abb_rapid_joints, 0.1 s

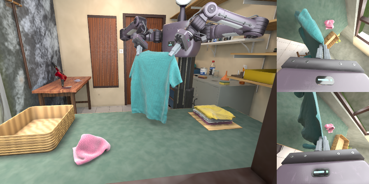R joints 91 40 -78 115 -69 -21 -111, 540 -28 446, 55 36 -75, 82 -11 55, 2. L joints 79 71 -65 119 -65 -6 46, 540 210 447, 56 -35 -75, 82 11 56, 3. Torso joints 903. Base. Camera 1224 608 453, -71 -66 -27, -68 73 0
T_ROB_R: MoveAbsJ [91.4,40.4,-78.5,114.9,-68.8,-20.7,-110.6], vmax, fine, tool0;
T_ROB_R: g_MoveTo 2.3;
T_ROB_L: MoveAbsJ [79.1,71.5,-64.9,119.3,-64.5,-6.4,45.7], vmax, fine, tool0;
T_ROB_L: g_MoveTo 2.7;
Set_torso [902.6];
Set_base [0.0,0.0,0.0];

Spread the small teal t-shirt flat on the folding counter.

T_ROB_R: MoveAbsJ [92.6,40.2,-77.7,114.9,-70.3,-19.6,-109.6], vmax, fine, tool0;
T_ROB_R: g_MoveTo 0.0;
T_ROB_L: MoveAbsJ [80.1,71.0,-63.5,119.2,-66.6,-5.5,46.6], vmax, fine, tool0;
T_ROB_L: g_MoveTo 4.6;
Set_torso [883.5];
Set_base [0.1,-0.3,0.0];
